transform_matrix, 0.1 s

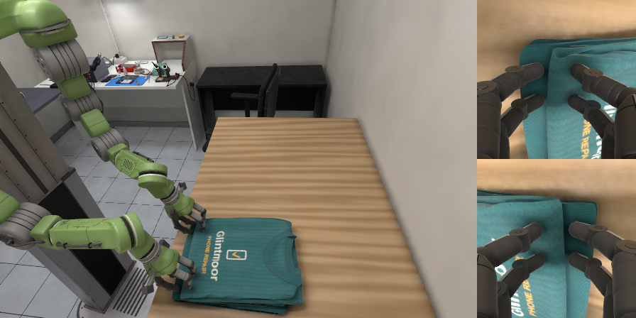R 541 -138 63, 35 8 -93, -91 -19 -36, 26, tips 18 -21 146, 18 21 146, -18 21 146, -18 -21 147. L 502 47 62, 35 7 -94, 92 19 35, 25, tips 19 21 147, 18 -21 147, -18 -21 146, -18 21 147. Base. Camera 846 -420 809, -26 72 -64, 96 28 -7
right matrix: 0.203 -0.914 0.351 0.541 -0.979 -0.189 0.075 -0.138 -0.002 -0.359 -0.933 0.063; gripper: 0.026; thumb: 0.018 -0.021 0.146; index: 0.018 0.021 0.146; middle: -0.018 0.021 0.146; ring: -0.018 -0.021 0.147
left matrix: -0.200 0.916 0.347 0.502 0.980 0.187 0.071 0.047 0.000 0.354 -0.935 0.062; gripper: 0.025; thumb: 0.019 0.021 0.147; index: 0.018 -0.021 0.147; middle: -0.018 -0.021 0.146; ring: -0.018 0.021 0.147
base: 0.000 0.000 0.000

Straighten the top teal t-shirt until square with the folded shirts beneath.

right matrix: 0.203 -0.913 0.353 0.543 -0.979 -0.189 0.075 -0.138 -0.002 -0.361 -0.933 0.058; thumb: 0.018 -0.020 0.146; ring: -0.018 -0.021 0.146
left matrix: -0.200 0.917 0.346 0.503 0.980 0.186 0.074 0.047 0.003 0.354 -0.935 0.057; gripper: 0.026; ring: -0.018 0.021 0.146
